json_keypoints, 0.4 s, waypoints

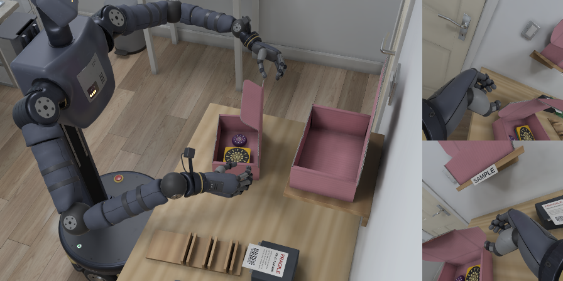R 652 -129 193, 18 90 -41, 98 -20 0, 29, tips 15 25 125, 21 69 126, 4 69 125, -12 70 122, -27 72 109. L 635 302 193, 26 -87 -41, -96 -28 0, 29, tips 15 -25 124, 21 -69 125, 4 -69 125, -13 -70 121, -28 -72 109. Base. Camera 931 -977 1313, -26 61 -74, 94 33 -6
{"right": {"points": [629.7, -236.7, 242.0, 627.6, -124.3, 193.2, 675.9, -134.2, 193.3], "thumb": [15.3, 24.9, 124.6], "index": [21.3, 69.1, 125.5], "middle": [4.2, 69.4, 124.9], "ring": [-12.4, 70.0, 121.6], "little": [-27.4, 72.0, 109.3]}, "left": {"points": [603.7, 407.2, 242.1, 611.2, 295.2, 193.0, 658.5, 309.3, 193.0], "thumb": [15.2, -24.8, 123.9], "index": [20.8, -69.1, 125.2], "middle": [4.5, -69.2, 125.0], "ring": [-12.7, -69.7, 121.5], "little": [-27.5, -71.6, 109.1]}, "base": [0.0, 0.0, 0.000]}

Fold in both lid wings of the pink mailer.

{"right": {"points": [692.5, -228.9, 242.4, 671.4, -118.4, 193.7, 720.6, -120.0, 193.6], "thumb": [15.4, 24.6, 124.7], "index": [21.3, 69.3, 125.6], "middle": [4.2, 69.5, 124.9], "ring": [-12.4, 70.0, 121.7], "little": [-27.4, 72.3, 109.1]}, "left": {"points": [556.3, 401.0, 241.9, 583.0, 291.7, 193.4, 627.5, 313.8, 193.4], "thumb": [15.3, -25.0, 123.7], "index": [20.9, -70.0, 124.6], "ring": [-12.6, -69.8, 121.4], "little": [-27.8, -71.7, 109.2]}}
